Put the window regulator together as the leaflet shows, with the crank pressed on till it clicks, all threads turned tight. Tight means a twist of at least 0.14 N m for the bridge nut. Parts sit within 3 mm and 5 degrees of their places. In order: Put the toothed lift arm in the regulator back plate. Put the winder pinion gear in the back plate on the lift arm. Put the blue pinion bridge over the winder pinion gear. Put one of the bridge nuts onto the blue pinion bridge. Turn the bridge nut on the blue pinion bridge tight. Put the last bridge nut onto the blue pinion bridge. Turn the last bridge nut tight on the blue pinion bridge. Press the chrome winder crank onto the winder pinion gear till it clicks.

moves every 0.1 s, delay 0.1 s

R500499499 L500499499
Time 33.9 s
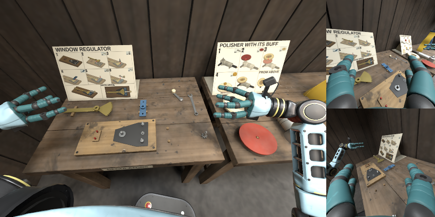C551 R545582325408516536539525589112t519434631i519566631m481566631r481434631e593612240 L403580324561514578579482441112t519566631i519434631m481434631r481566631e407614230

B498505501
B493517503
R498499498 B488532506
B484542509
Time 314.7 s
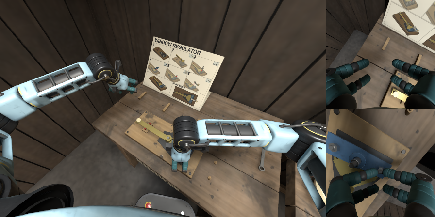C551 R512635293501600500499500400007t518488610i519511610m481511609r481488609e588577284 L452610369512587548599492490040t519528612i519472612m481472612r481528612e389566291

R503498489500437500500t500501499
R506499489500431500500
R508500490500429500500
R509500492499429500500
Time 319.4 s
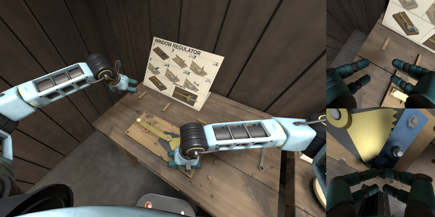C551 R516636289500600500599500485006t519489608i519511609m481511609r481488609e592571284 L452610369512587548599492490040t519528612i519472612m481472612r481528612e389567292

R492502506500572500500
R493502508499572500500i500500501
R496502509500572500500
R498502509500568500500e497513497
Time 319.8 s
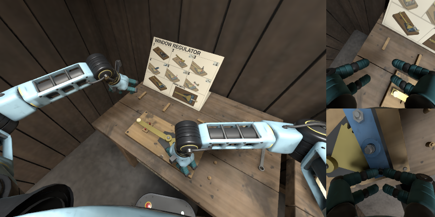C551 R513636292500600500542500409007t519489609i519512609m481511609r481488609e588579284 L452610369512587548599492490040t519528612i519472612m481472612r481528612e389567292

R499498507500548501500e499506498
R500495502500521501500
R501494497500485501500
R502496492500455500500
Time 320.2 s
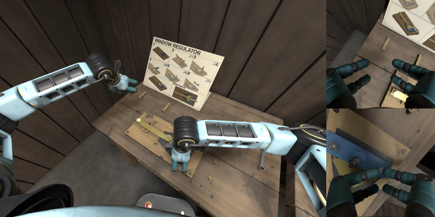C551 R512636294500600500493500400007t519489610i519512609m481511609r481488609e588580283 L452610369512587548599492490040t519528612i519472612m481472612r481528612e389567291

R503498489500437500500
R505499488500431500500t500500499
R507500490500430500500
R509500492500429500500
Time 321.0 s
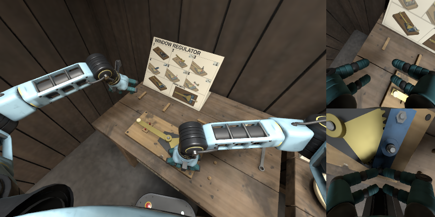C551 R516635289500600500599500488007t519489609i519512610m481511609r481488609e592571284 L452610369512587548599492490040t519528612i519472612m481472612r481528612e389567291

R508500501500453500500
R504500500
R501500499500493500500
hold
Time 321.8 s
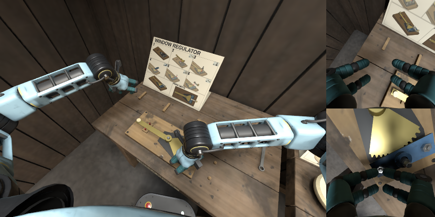C551 R519635289500600500587500549007t519489609i519512610m481511609r481488609e594568283 L452610369512587548599492490040t519528612i519472612m481472612r481528612e389567291

R493504497500548500500
R491503498499564500500e490512503
R490503500499570500500t500499502e489513503
R490502503499571500500e492516501
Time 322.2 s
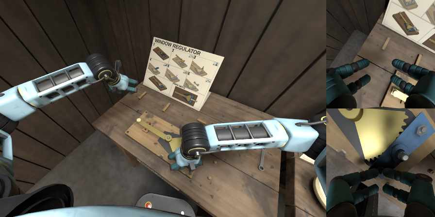C551 R517636289500600500600500505006t519489608i519512609m481511609r481488609e593571284 L452610369512587548599492490040t519528612i519472612m481472612r481528612e389567292

R491502505499572500500t500499503i500499500e491518500
R492502506499572500500i500499500
R493502507500572500500
R495502508500571500500
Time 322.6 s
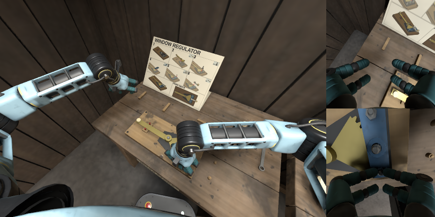C551 R513636291500600500560500420008t519488610i519512609m481511609r481488609e589577284 L452610369512587548599492490040t519528612i519472612m481472612r481528612e388566291

R497501509500567500500
R499498506500547500500t500501500
R500495503500525500500
R500495500i500498500
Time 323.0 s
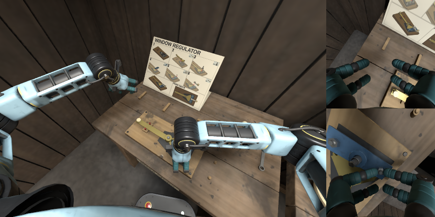C551 R512636294500600500497500400008t519488611i519512609m481511609r481488609e588581283 L452610369512587548599492490040t519528612i519472612m481472612r481528612e389566292

R500496499t500501499
Ri500499500
Rt500500499i500501500
Ri500501500
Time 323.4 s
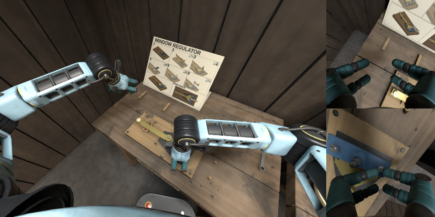C551 R512634294500600500489500401005t519489610i519510609m481511609r481488609e588581283 L452610369512587548599492490040t519528612i519472612m481472612r481528612e389566291

R501500499500498500500t500495500i500505500m500504500r500496500
R501499497500487500500
R501499495500474500500
R502498492500460501500
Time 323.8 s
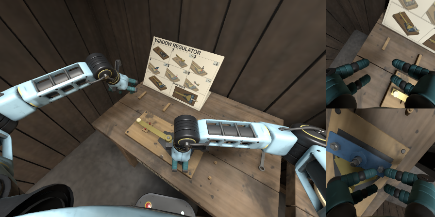C551 R512634293500600500498500400013t519485609i519514609m481514609r481486609e588580283 L452610369512587548599492490040t519528612i519472612m481472612r481528612e389566291

R503498491500450501500
R504498490500444500500
R505498491501442500500
R507498492501442500500
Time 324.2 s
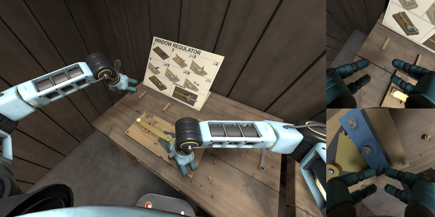C551 R513634291500600500556500417015t519484609i519515609m481515609r481485609e589577283 L452610369512587548599492490040t519528612i519472612m481472612r481528612e389566291

R508497494500442500500
R509497495500442500500
R510497496500441500500
R510497498500442500500
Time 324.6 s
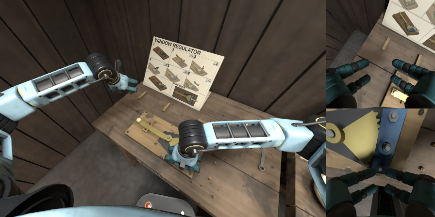C551 R516633289500600500597500474015t519484609i519515609m481515609r481484609e591573284 L452610369512587548599492490040t519528612i519472612m481472612r481528612e389566291

R509498499500444500500e507485499
R508498500500453500500
R506498501500464500500
R504499500500479500500
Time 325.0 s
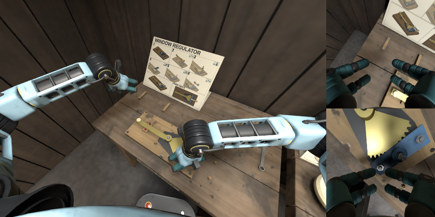C551 R519632289500600500593500537015t519484609i519515609m481515609r481484609e594568283 L452610369512587548599492490040t519528612i519472612m481472612r481528612e389566291

hold
hold
hold
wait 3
R499500499500507500500
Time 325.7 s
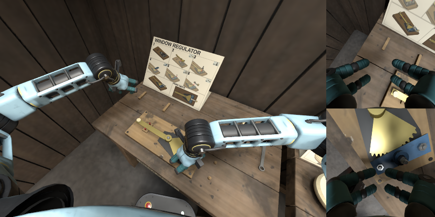C551 R519632289500600500587500549015t519484609i519515609m481515609r481484609e595567283 L452610369512587548599492490040t519528612i519472612m481472612r481528612e389566291

R498501498500515500500
R497502498500521500500
R497502498500524500500
R496502498500524500500
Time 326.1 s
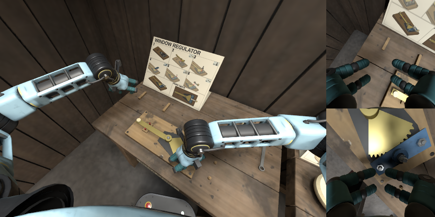C551 R518633289500600500593500536015t519484609i519515609m481515609r481484609e594568283 L452610369512587548599492490040t519528612i519472612m481472612r481528612e389566291

R496502498500524500500
R497505498500520500500
R498507499500515500500
R499506498
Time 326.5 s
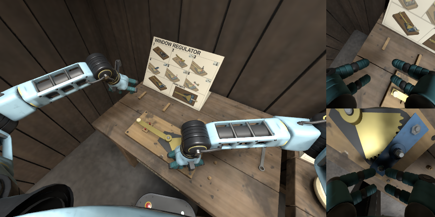C551 R517634289500600500600500505015t519484609i519515609m481515609r481484609e593571283 L452610369512587548599492490040t519528612i519472612m481472612r481528612e389566291

R500503499
hold
R501500499
hold
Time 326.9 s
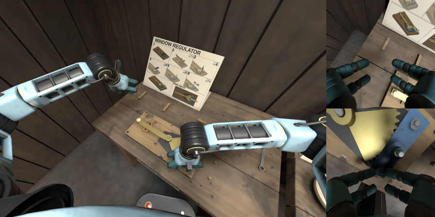C551 R517635289500600500600500501015t519484609i519515609m481515609r481484609e592571283 L452610369512587548599492490040t519528612i519472612m481472612r481528612e389566291

hold
Rt500505500i500495500m500495500r500505500
hold
Rt500505500i500495500m500495500r500505500
Rt500505500i500495500m500495500r500505500
Rt500505500i500495500m500495500r500505500
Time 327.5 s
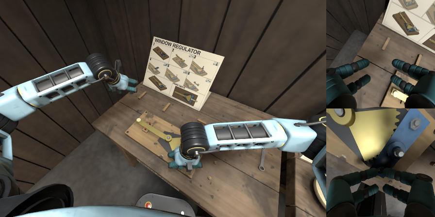C551 R517635289500600500600500501006t519489609i519511609m481511609r481489609e593571283 L452610369512587548599492490040t519528612i519472612m481472612r481528612e389566291

Rt500500499i500500499m500495500r500505500
Rt500501499i500499499m500499500r500501500
Rt500508494i500488491m500491492r500509492
Rt500514488i500480482m500483482r500517482
